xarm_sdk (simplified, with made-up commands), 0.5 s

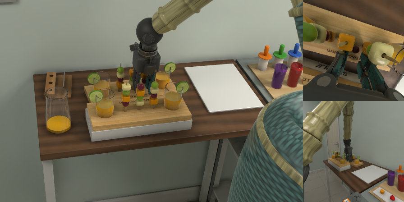R 722 -36 53, 10 -3 -99, -29 -96 0, 33. Base. Camera -300 770 955, 62 -51 -59, -60 -80 7
arm.set_servo_cartesian([721.7, -35.6, 52.6, 179.9, -5.9, -16.9])
arm.set_gripper_position(251)
base.move(0.0, 0.0, 0.0)

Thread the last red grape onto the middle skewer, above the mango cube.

arm.set_servo_cartesian([723.0, -36.3, 43.6, 179.9, -6.0, -17.0])
base.move(-0.1, 0.0, 0.0)
